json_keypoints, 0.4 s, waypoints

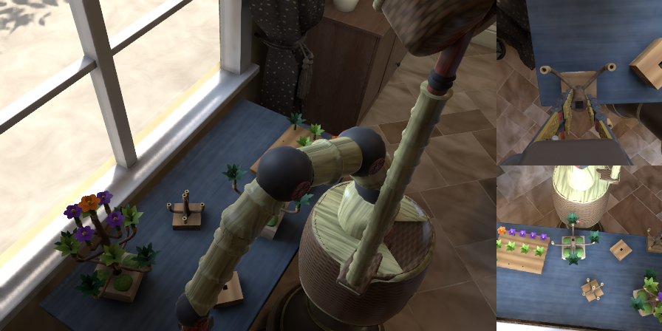R 246 540 108, 0 0 -100, 6 -100 0, 27. Base. Camera -83 839 1390, 36 -56 -75, -82 -56 3
{"arm": {"points": [246.6, 540.2, 228.4, 244.9, 563.1, 108.4, 247.6, 516.6, 108.5]}, "base": [0.0, 0.0, 0.000]}

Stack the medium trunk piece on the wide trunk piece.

{"arm": {"points": [249.6, 528.6, 301.9, 248.7, 538.2, 181.8, 249.8, 518.0, 181.9]}, "base": [0.0, 0.1, 0.000]}
